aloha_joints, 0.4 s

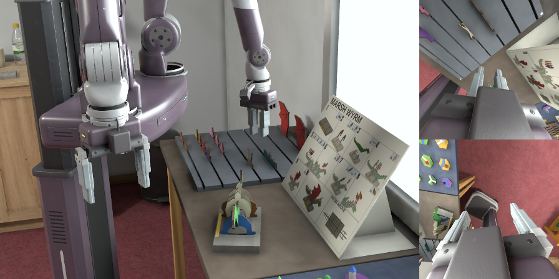R joints 67 10 10 132 0 27 -23, 166 -440 288, 0 0 -100, -71 -71 0, 94. L joints 16 2 67 99 2 13 46, 313 260 149, 1 0 -100, 90 -44 1, 26. Torso joints 766. Base. Camera 553 -1306 719, -23 91 -35, 97 23 -4
[0.284, 0.027, 1.165, 1.719, 0.038, 0.221, 0.796, 0.28, 1.175, 0.175, 0.183, 2.305, 0.005, 0.478, -0.398, 1.00, 0.766, 0.000, 0.000, 0.000]

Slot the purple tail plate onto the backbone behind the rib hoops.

[0.543, -0.019, 1.185, 1.799, -0.002, 0.169, 0.896, 0.28, 1.175, 0.174, 0.183, 2.306, 0.005, 0.477, -0.397, 1.00, 0.766, 0.000, 0.000, 0.000]
